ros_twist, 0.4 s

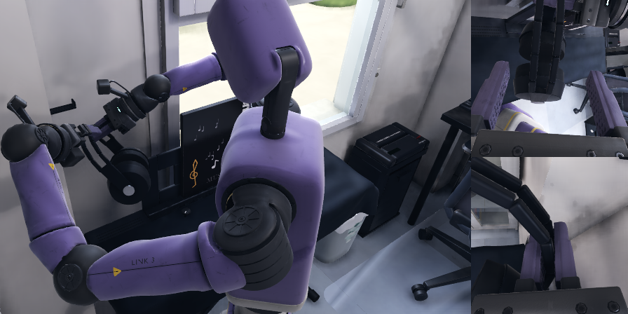R 432 -203 1070, 72 44 -53, 65 -69 32, 8. L 401 -85 1132, -3 -82 -57, -70 -38 60, 68. Camera 39 539 1634, 7 -79 -61, -99 -14 7

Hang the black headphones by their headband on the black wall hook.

right_twist: {linear: {x: -0.002, y: 0.003, z: -0.003}, angular: {x: 0.00, y: 0.00, z: 0.00}}
right_gripper: {position: 0.000}
left_twist: {linear: {x: 0.000, y: 0.000, z: 0.000}, angular: {x: 0.00, y: 0.00, z: 0.00}}
left_gripper: {position: 0.068}
